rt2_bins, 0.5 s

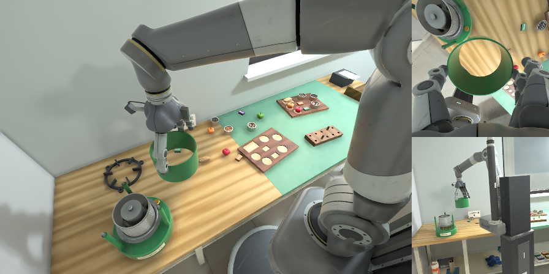R 521 152 342, 0 -1 -100, 50 -87 1, 137, tips 0 -82 177, 30 96 176, 0 78 179, -30 96 176. Camera 184 353 767, 48 -50 -72, -74 -67 -4

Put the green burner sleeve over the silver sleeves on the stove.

0 144 223 123 126 128 128 50 128 128 128 128 128 128 128 128 128 128 128 128
